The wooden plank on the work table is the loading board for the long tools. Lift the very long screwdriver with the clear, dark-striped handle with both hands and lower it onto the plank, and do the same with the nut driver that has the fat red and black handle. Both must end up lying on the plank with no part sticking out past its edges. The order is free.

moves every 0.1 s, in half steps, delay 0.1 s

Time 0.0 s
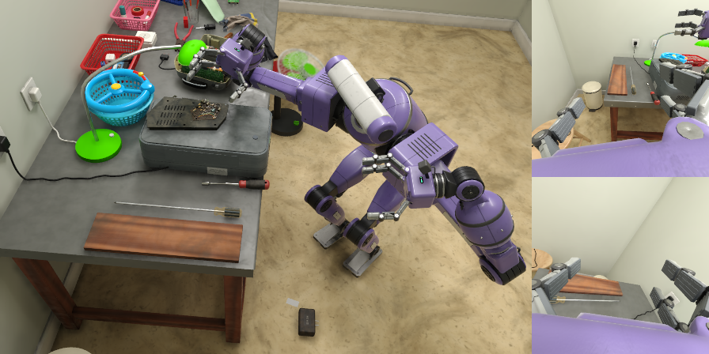C549 R471690500455511412415467540128e493751604 L575712427403523506499474597128e684764407

hold
R502494501 L500494500
R501482503e501486498 L502482501e498486499
R503466503e504472499 L503468503e499472504
R503452503499500502500e508456502 L503454503e502458507
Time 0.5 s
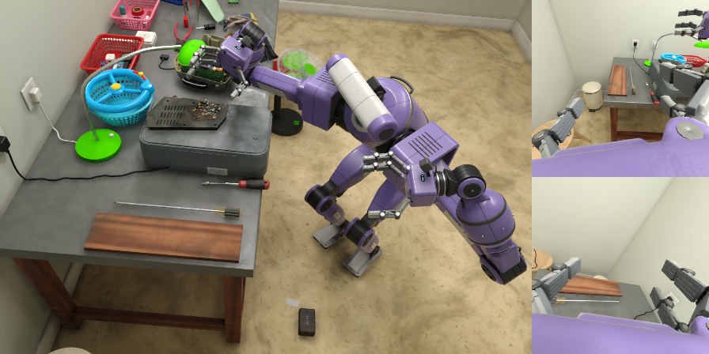C549 R471686500455511412415467540128e493748604 L575707428403523506500474597128e683760407

R504446501e507446504 L503446503e503448505
R500444500e505442504 L500444500499500502500e503444503
R500452500e505450504 L498452499e503452503
R500460500e507458504 L500460500e503458505
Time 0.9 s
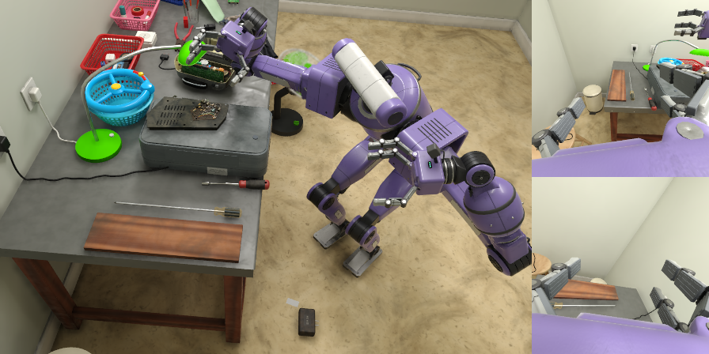C549 R471674501455510412415466540128e494736605 L576696428403523506500475597128e684749408

R500462500e509460505 L500462500e504460506
R500464500e509462505 L501464498e504460506
R498468499e507464504 L501468498e503464505
R496470499e506468502 L499470497e503466505
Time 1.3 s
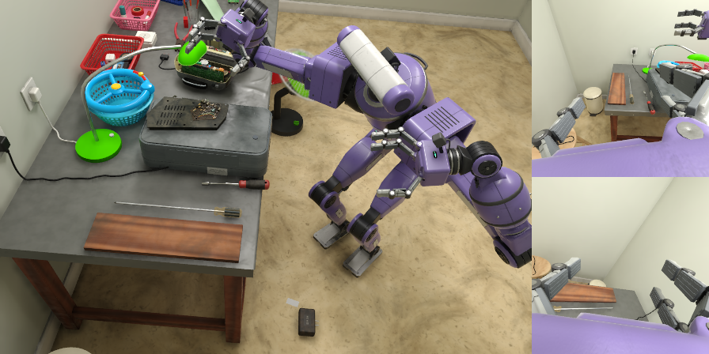C549 R471666500455510412415466540128e495727606 L576688428403523506500474597128e685740409

R498472499e506468502 L498470499e503466505
R498470499e506468502 L498472499501500498500e501466504
R499478497501500498500e508472502 L498478499e501472509
R497492497 L499490497e501486509
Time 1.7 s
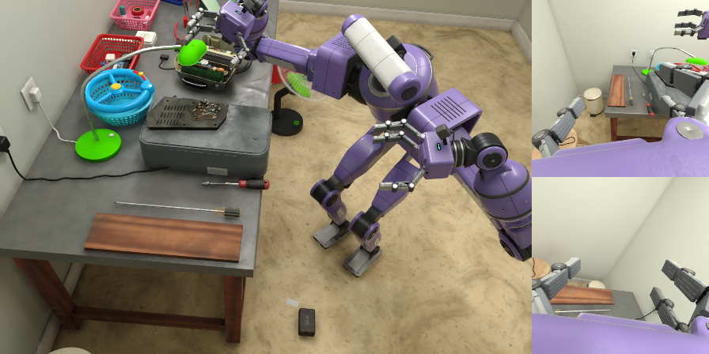C549 R471660500455511412415467540128e497720606 L575681428403523506500474597128e685733410

Le501500504
hold
hold
hold
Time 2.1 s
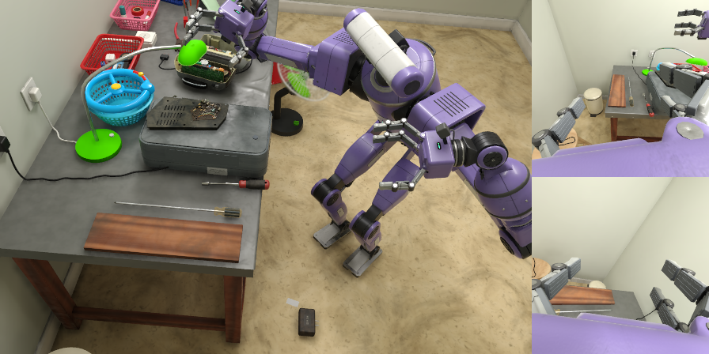C549 R470661500455511412414467540128e497720606 L575682427403523506500474597128e686734411

R499512497499500496460 L492508504501504498460
R499534491500498487460 L479522508504508495460
R500566479498496472460 L458546518507516492460
R503590470499496458500 L445566528507522490500
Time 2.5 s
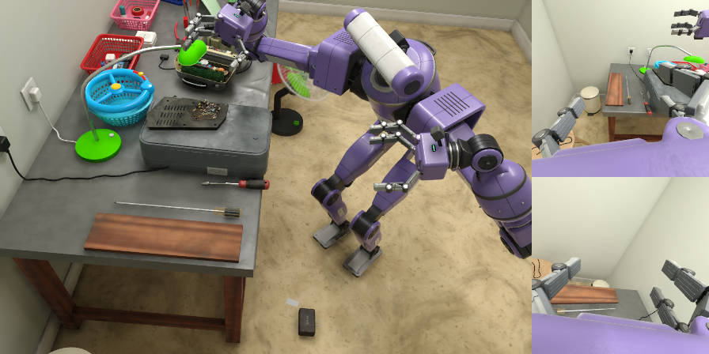C549 R470668498457515411411477539121e498724606 L570687429405527513505471596117e685733410

R512600462500496448460 L437578534509524486460
R524600459502496442460 L433582539507524483460
R531592457504498440460 L433582544506522483462
R532586458506502441460 L437578547504520482500
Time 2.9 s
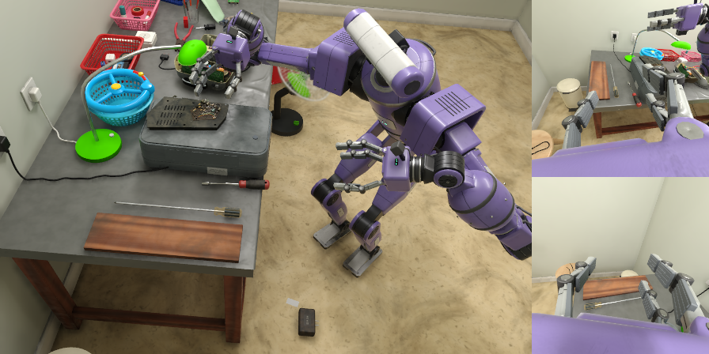C549 R475690489469532410408515537084e498728605 L556705438412536531518465592073e680727406

R532578458510504442460 L443574547502516482500e458436468
R531574462514508444460 L445572546500512481500e448438466
R530572466519512447477 L447570546498508480500e421478466
R527572469523514449500 L449566549498506480500e401518468
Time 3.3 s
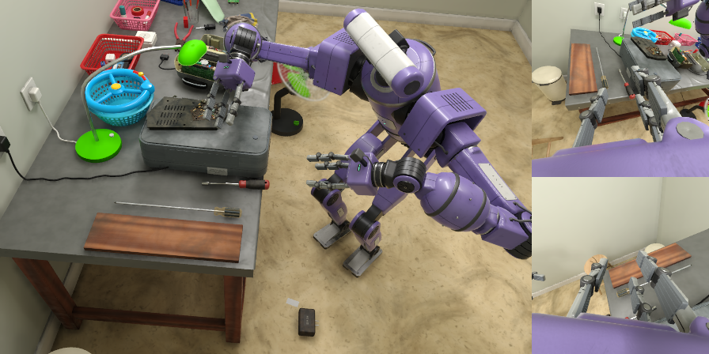C549 R482707480481551416425548546048e495720603 L544721448422548539522462590050e668717398

R521574473526518452500 L447566552496506480500e389536473
R517576480531522455500e476444463 L447568554494504479500
R511580487536526461500e470468442 L448568557494502479500
R505584491540528467500e466498428 L448566557493500477500
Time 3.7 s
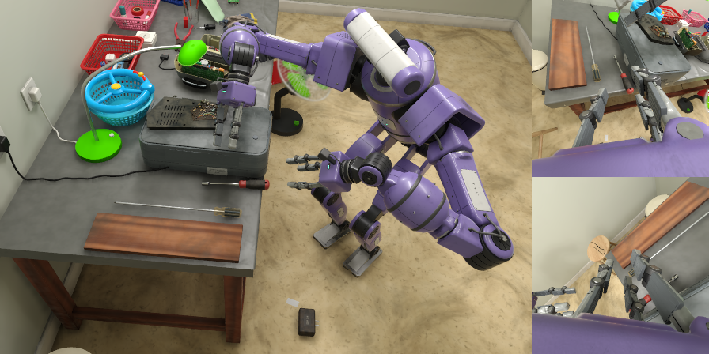C549 R486724475490574433453555569028e490709595 L532736460432561540519462590050e643725394

R499588497544530474500 L450564557492498479500
R495590503548532482500 L450562557492498480500
R490590511549532491500 L454560557490496480500
R485590520551530498500 L455558555490496480500
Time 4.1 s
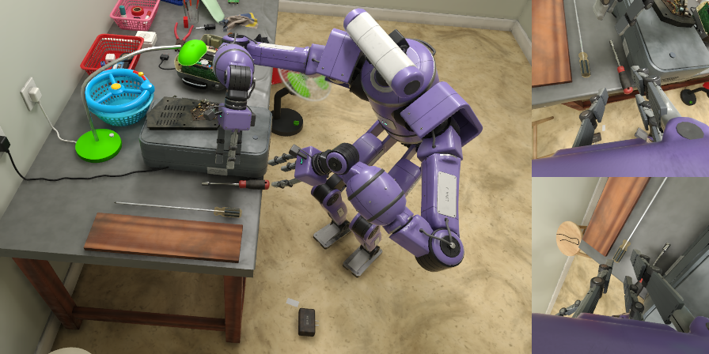C549 R485744476490593466480532593028e483714577 L522750472442574535511465593050e616733398

R478586529551528506500 L458552552491496482500
R474576534548524513500e490500438 L462548547490494484500
R474560536541518515500e493482458 L471538539492494487500
R473544533533514515500e495478471 L478528531495496490500
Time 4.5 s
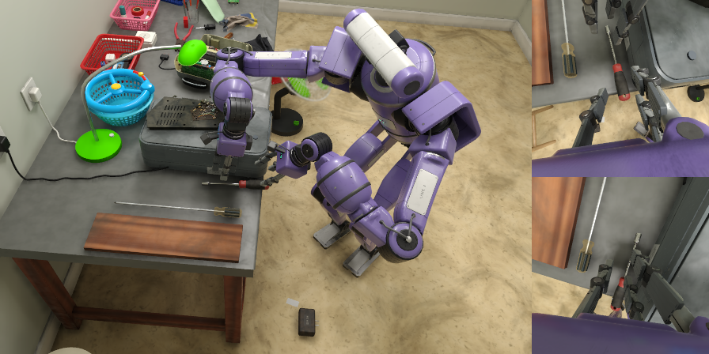C549 R479760483480598503497496600028e481714563 L514761482451583527504471596050e597736406

R479528525522508511500e497484482 L486518519496498494500
R487516515512504508500e498490493 L491512510
R493506508507502504500e499494497 L496506507
Re499496497 L499502502500500500500
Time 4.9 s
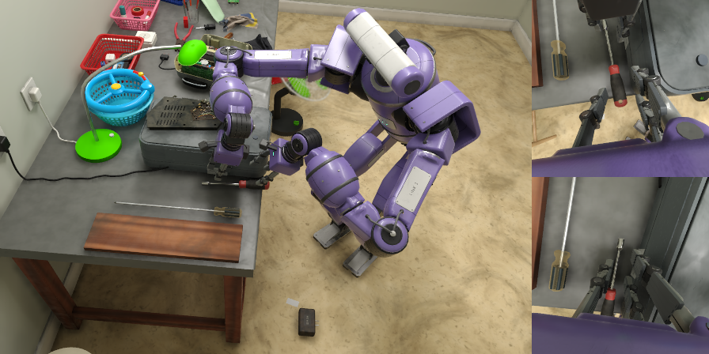C549 R476765487475595516502484599028e481712560 L511764485453585525502473596050e592737409

hold
L500498500
R500500500
hold
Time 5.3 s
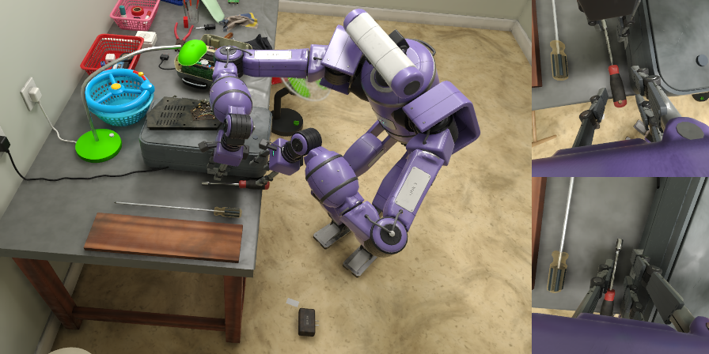C549 R476765487474595516502484599028e481712560 L511764485453585525502473596050e592737409

R499504502 L500504500
R497516503e500490506 L497516503500498500500
R494528504e499486508 L494530506
R495538503499498502500 L494540506
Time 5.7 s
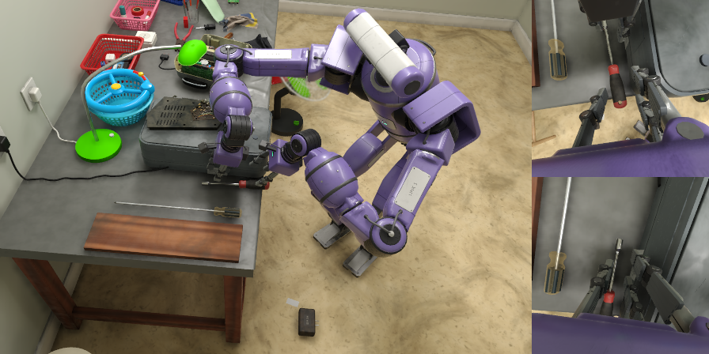C549 R475768487474595516502484599028e481710561 L510767486453585525501473596050e592739410

R497544501 L497544503
R497542501 L499540502
R500534500 L499532502
R500522500 L500522500500498500500
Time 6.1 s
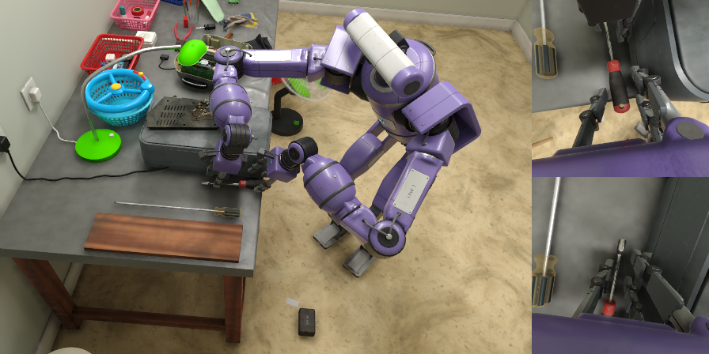C549 R475777488474595516501484599028e481714562 L510776487453585525501473596050e594744411

R500512500 L501512498
L500506500
R500502500 L500502500
hold
hold
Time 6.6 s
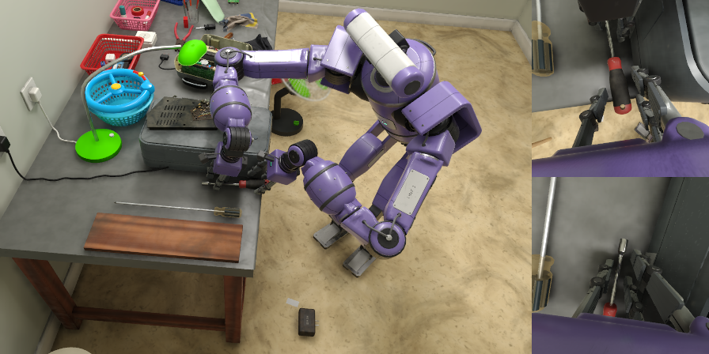C549 R475778488474595515501484599028e481714562 L510777487453585524500473596050e594745411

R500502500498500499473 L500502500500500500487
hold
R500502500500500500500 L500500500
hold
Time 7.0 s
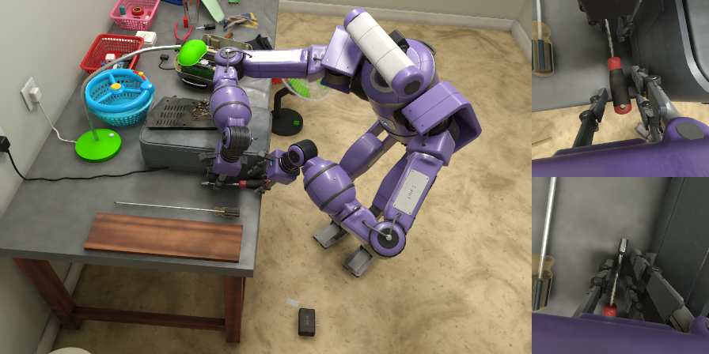C549 R475778488474595515501485599028e481714562 L510777487453585524500473596050e594745411

hold
hold
hold
hold
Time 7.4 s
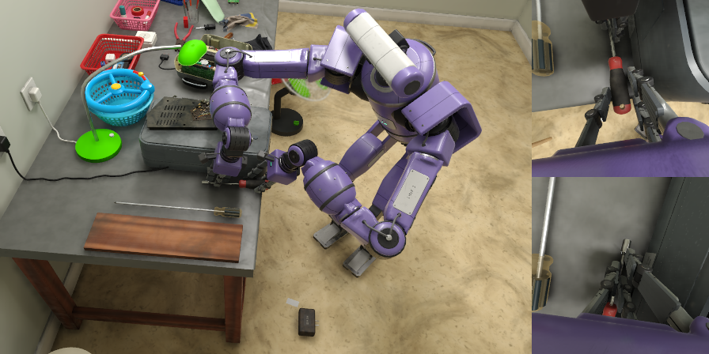C549 R475778488474595515500484599006e481714562 L510777487453585524500473596037e594745411

hold
hold
L500500500500500500486
hold
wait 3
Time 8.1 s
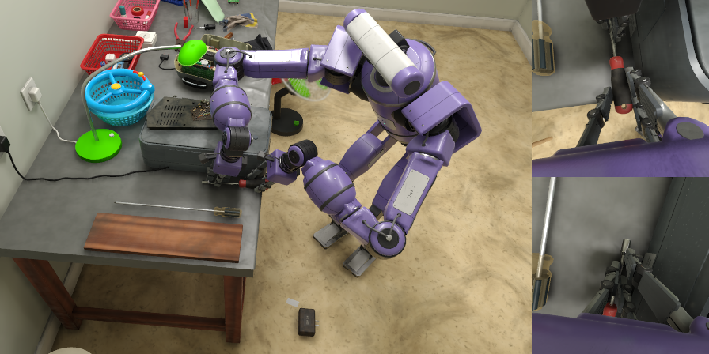C549 R475778488474595515500484599006e481714562 L510777486453585524500473596031e595745411

hold
hold
L499498502502502501490
hold
R501502498
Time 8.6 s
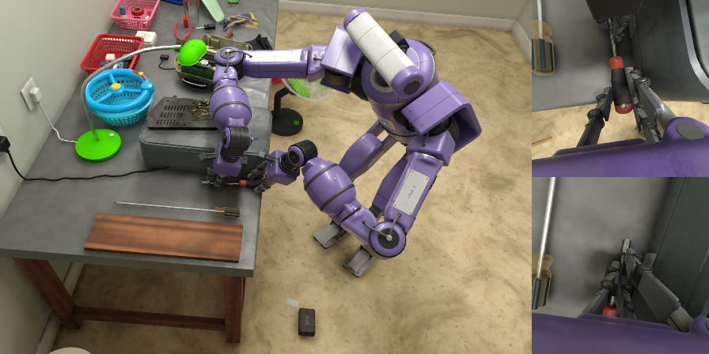C549 R475778488474595515500484599006e481714562 L510777486453585524500473596031e595745411

hold
hold
hold
R499488497 L497484501e495486496
R498472493 L496468499
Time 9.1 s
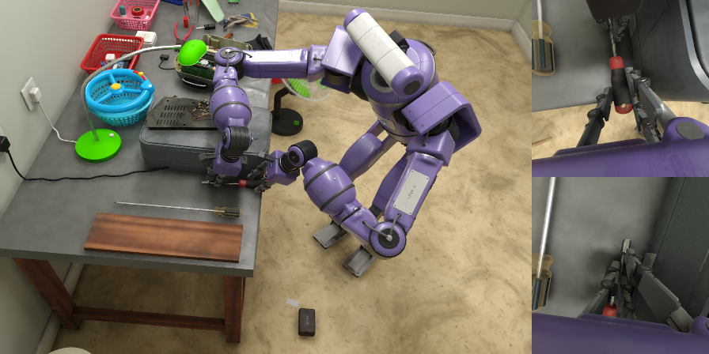C549 R475778488474595515500484599006e481714562 L510777486453585524500473596031e594744411

R487448481 L486446485
R477434465500504500500 L476434469
R466436449500506500500 L465434451502504501500
R459446437e498470441 L457446438
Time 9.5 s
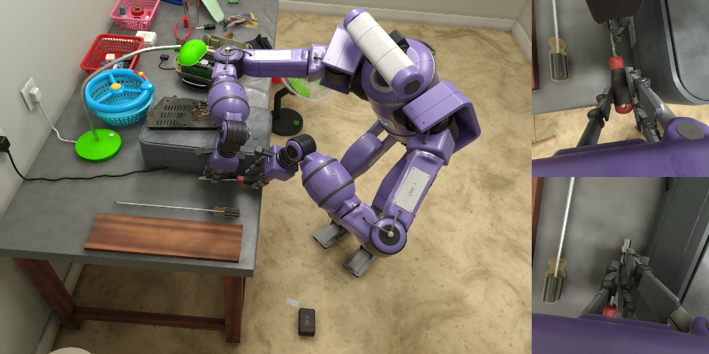C549 R471767483474595516500484599006e480710556 L506766481454585525501473596031e592735408

R452458428497506501500e501464433 L451458430501504503500
R449466425497506501500e504476428 L449468425
R447478422499506502500 L447480424499502502500
R445488422499506504500 L445488422499504502500
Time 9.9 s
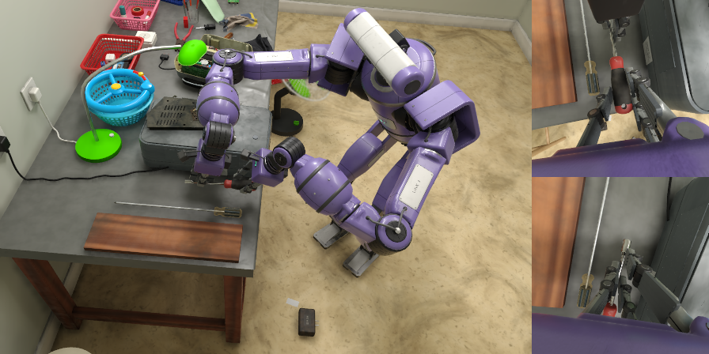C549 R461759468476596516503484599006e481705540 L496758465455585527503472596031e592729406

R445496422497506503500 L445498422
R445504422497506503500 L445506422499502502500
R447518424 L449520425499502502500
R451530430499506504500 L451530430499502502500
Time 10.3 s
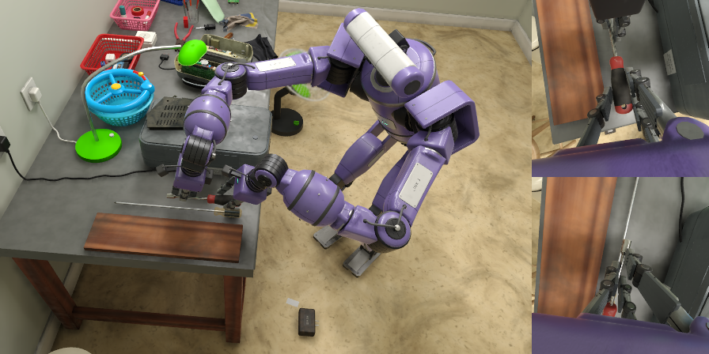C549 R449759452476596517506484599006e486706520 L484758448456585528506472596031e589727407

R461540444 L463540446
R472542462 L474544464497500501500
R486534479 L487536483
R494524492 L496524494499500502500
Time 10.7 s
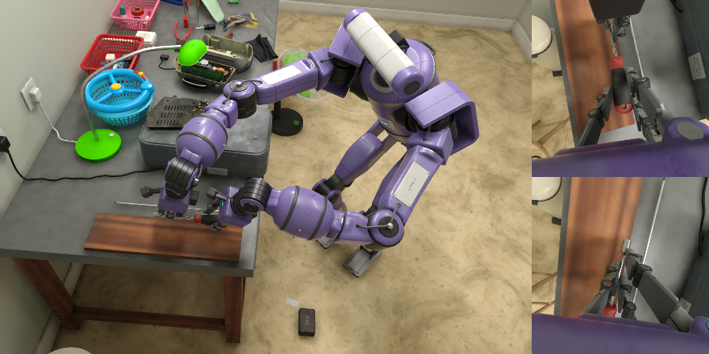C549 R442768442476596517507484598006e493709507 L477767437456585528508472596031e586730409

R497512497 L500512500
hold
hold
R500500500500504500500
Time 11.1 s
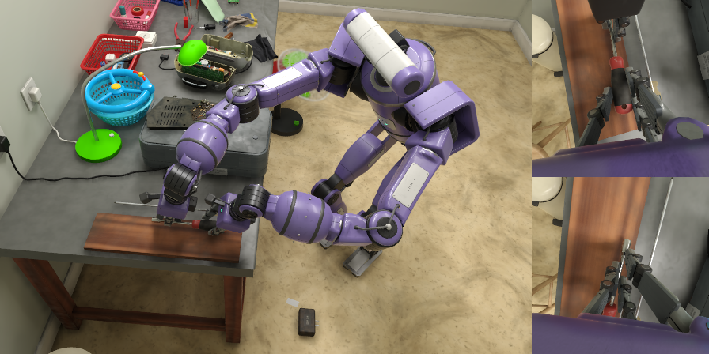C549 R441770441475595517507485599006e494710506 L476769437455585528507473596031e587731410

L501500503
hold
hold
R494502500500502500500 L497502503
R490508499 L491508503
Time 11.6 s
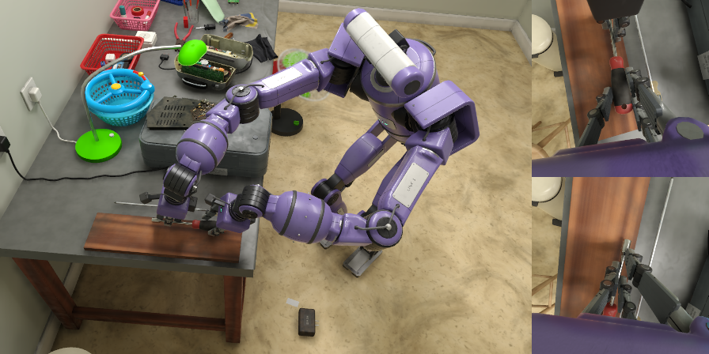C549 R441771441475595517507485599006e494710506 L476769437455585528507472596031e586731410

R490514499 L491514503500500500500
R494516500 L495516503
R498512499 L499514502
R500508500 L501508503
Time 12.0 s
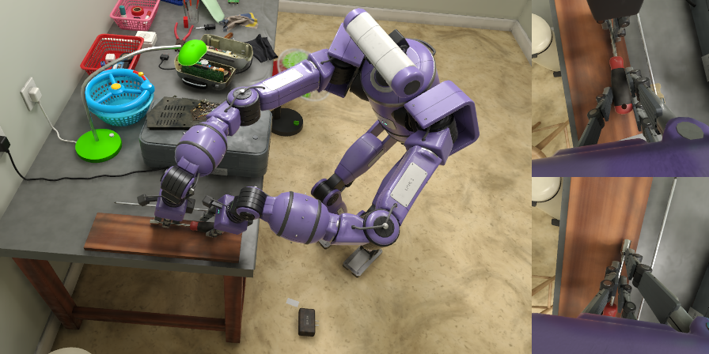C549 R439774441476595517507484599006e495711504 L474772437455585528507472596031e585732411

L501504503
R500502500
R500502500500502500500
hold
R500502500500502500521
hold
R500500500
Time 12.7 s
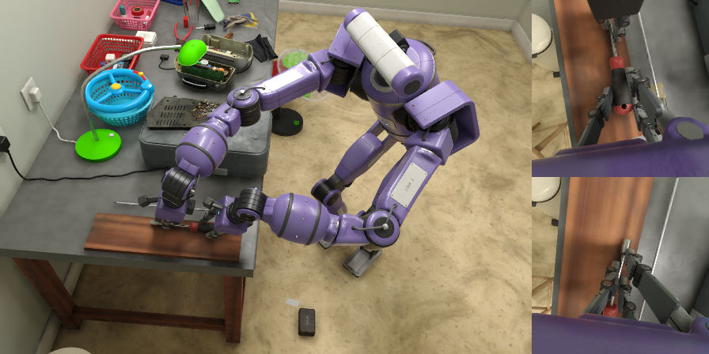C549 R439774441475595517507485599006e495711505 L475773437455585528507473596031e586732411

hold
hold
R500500500
hold
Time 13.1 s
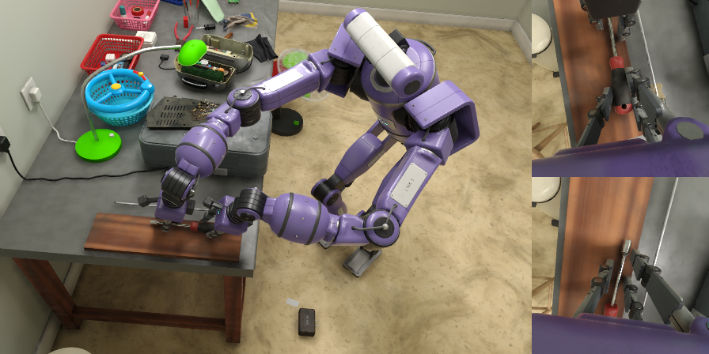C549 R439774441475595517508485598027e495711504 L475773437455585528507472596031e586732411

hold
hold
hold
L500500500500500500519
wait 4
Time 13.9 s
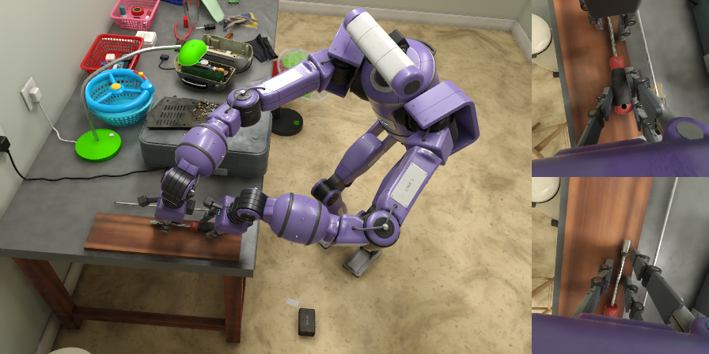C549 R439774441475595517508484598027e495711504 L475773437455585528507472596034e586732411

hold
hold
hold
hold
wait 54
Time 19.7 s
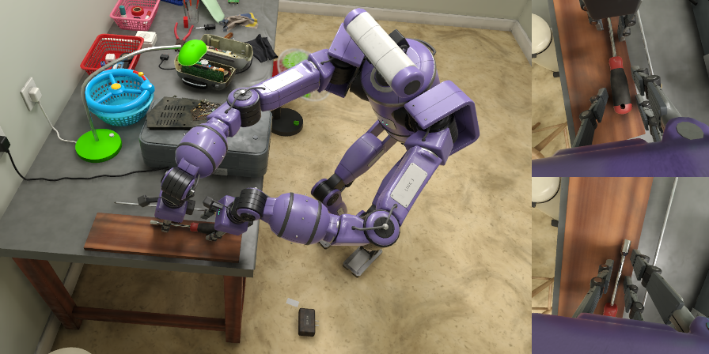C549 R439774441475595517508485598027e495711504 L475773437455585528507473596050e586732411

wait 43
R500484500 L500486500
R500466500500498500500 L499468502
R498450506504484499500 L503448505
R497446510509464499495 L510442509499500502496
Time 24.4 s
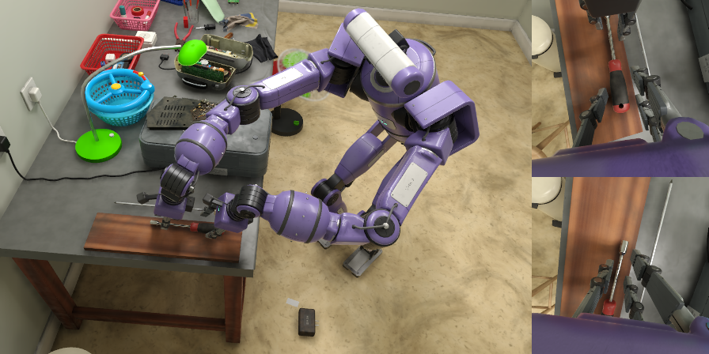C549 R439768441475595517503483599027e494708506 L475767438455585528507472596050e585730410

R493462517515446499500 L515458513497500503500
R492484518518432497500 L517478518
R491496520520424498500 L517490520497500501500
R491498522520424498500 L515494519
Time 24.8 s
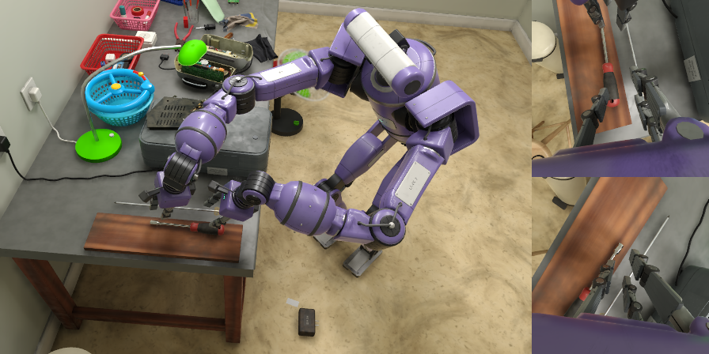C549 R438762445468593515457471586022e489705514 L478760441453584526508475596046e588727408

R493500521520424498500 L515496519497500501500
R494502519520424498500 L513498519
R494502519520424498500 L510498520
R494502519517424499500 L510500520499500497500
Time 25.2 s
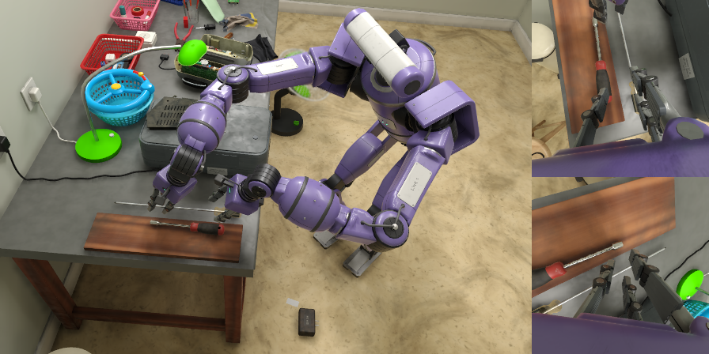C549 R436762449462592508418462543022e485704525 L481760445452584525508476597046e589728407

R494504519517422499500 L510502520
R494504519517422499500 L510502520499500497500
R494506519516424501500 L509504518
R494506519516424501500 L507504517499500497500
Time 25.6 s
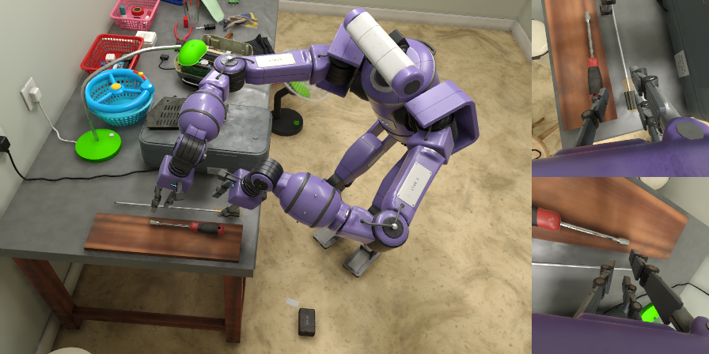C549 R435763454460591496410460486022e482702537 L483760450454586524507477597046e589728407

R494506517516422501500 L507508519
R494506517516422503500 L508508520499500497500
R496506520517424506500 L509510518499500497500
R496504518517424507500 L508510515499498497500
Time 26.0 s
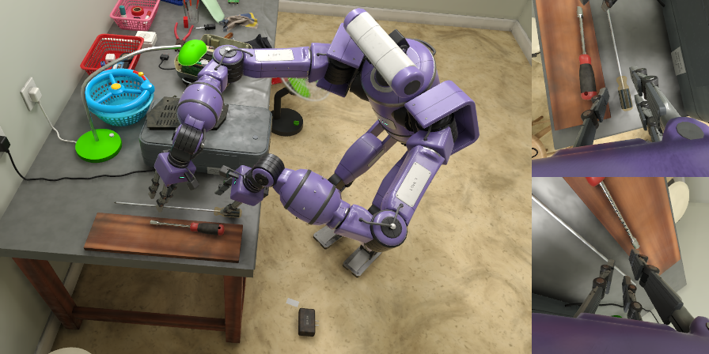C549 R434765458463592485435463434022e480702548 L485762454455587523506478597046e588729408

R496506518516426509500e499486537 L508512513499498497500
R496506518516432509500e500490534 L508512513499500497500
R495504515512442508500e500496527 L507510511499500497500
R496504511510454507500 L506508508
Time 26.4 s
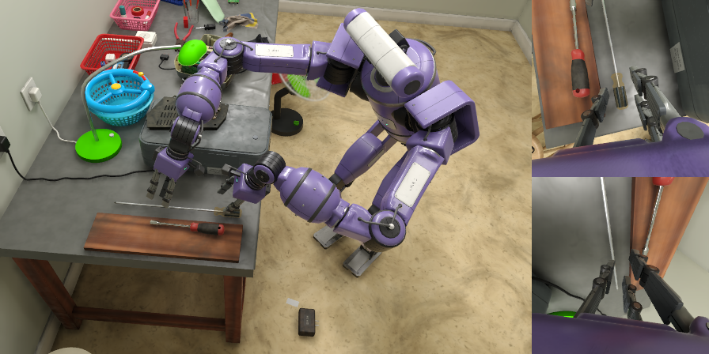C549 R433766461466591477479469407022e480700555 L487764456457588521505479598046e588730408

R498502508507470504500 L504504506
R499500504505482504500 L503502503
hold
hold
